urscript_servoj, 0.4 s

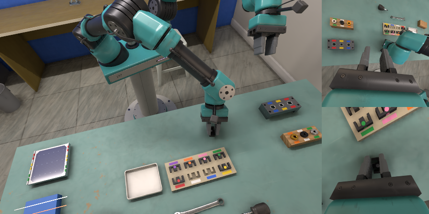R joints -24 66 71 114 -49 96, 723 64 31, 48 -28 -83, -50 -87 0, 21. L joints 9 19 116 -119 -16 -90, 661 267 290, 62 -39 -68, -38 -91 17, 28. Camera 953 -221 663, -56 20 -80, 45 89 -9
servoj([-0.4113, 1.1510, 1.2337, 1.9904, -0.8604, 1.6824]) # right
rq_move(199) # right
servoj([0.1639, 0.3308, 2.0207, -2.0843, -0.2727, -1.5748]) # left
rq_move(179) # left

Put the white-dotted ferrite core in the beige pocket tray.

servoj([-0.4158, 1.1317, 1.2384, 2.0037, -0.8668, 1.6628]) # right
rq_move(254) # right
